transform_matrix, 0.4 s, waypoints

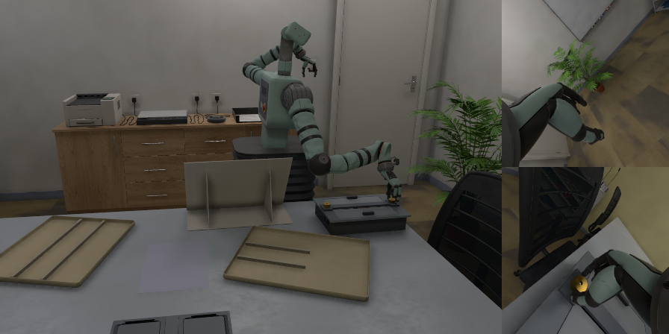R 378 -468 92, -1 0 -100, 12 -99 0, 21, tips 11 15 104, 13 62 105, 6 37 59. L 261 463 489, 0 0 -100, -100 0 0, 34, tips 12 -7 105, 12 -72 105, 5 -37 62. Base. Camera -380 -1950 742, 12 94 -31, 99 -12 0
right matrix: 0.993 0.120 -0.005 0.378 0.120 -0.993 0.002 -0.468 -0.005 -0.002 -1.000 0.092; gripper: 0.021; thumb: 0.011 0.015 0.104; index: 0.013 0.062 0.105; middle: 0.006 0.037 0.059
left matrix: -0.005 -1.000 -0.002 0.261 -1.000 0.005 -0.004 0.463 0.004 0.002 -1.000 0.489; gripper: 0.034; thumb: 0.012 -0.007 0.105; index: 0.012 -0.072 0.105; middle: 0.005 -0.037 0.062
base: 0.000 0.000 0.000

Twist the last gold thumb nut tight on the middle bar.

right matrix: 0.978 0.210 -0.006 0.378 0.210 -0.978 0.001 -0.468 -0.006 -0.002 -1.000 0.092; gripper: 0.022; thumb: 0.012 0.015 0.104; middle: 0.006 0.037 0.061
left matrix: -0.004 -1.000 -0.003 0.261 -1.000 0.004 -0.006 0.463 0.006 0.003 -1.000 0.489
base: 0.000 0.000 -0.001
